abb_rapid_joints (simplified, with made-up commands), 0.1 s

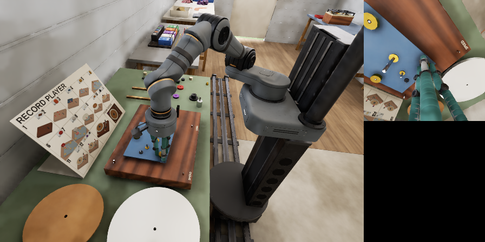R joints 31 -85 52 73 -17 64 131, 467 286 89, 0 0 -100, -100 10 0, 25. Torso joints 744. Base. Camera 370 729 651, 5 -75 -66, -99 -12 6
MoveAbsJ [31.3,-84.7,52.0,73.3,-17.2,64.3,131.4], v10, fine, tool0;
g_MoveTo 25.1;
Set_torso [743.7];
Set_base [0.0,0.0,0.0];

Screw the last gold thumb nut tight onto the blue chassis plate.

MoveAbsJ [32.1,-85.6,52.4,72.5,-17.3,64.7,153.0], v40, fine, tool0;
g_MoveTo 36.3;
